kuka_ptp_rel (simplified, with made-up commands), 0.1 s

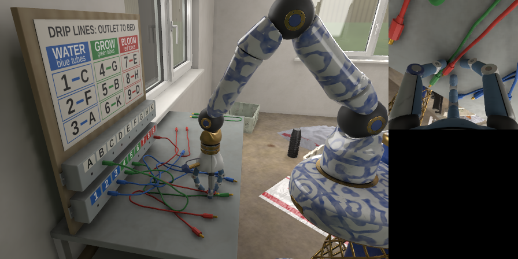R joints 4 38 -17 118 23 27 58, 439 -124 14, 0 0 -100, -10 -99 0, 32, tips 0 -24 146, 21 12 146, -21 13 146. Torso joints 513. Base. Camera 608 530 529, -16 -90 -40, -98 18 0

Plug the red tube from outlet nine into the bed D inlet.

PTP_REL {A1 -0.01, A2 -0.07, A3 -0.02, A4 0.05, A5 -0.01, A6 0.00, A7 -0.01}
GRIP(24.7)
SET_thumb({thumb_x 0.0, thumb_y 2.1, thumb_z -0.1})
SET_index({index_x -1.7, index_y -1.0, index_z -0.1})
SET_middle({middle_x 1.2, middle_y -0.8, middle_z -0.1})
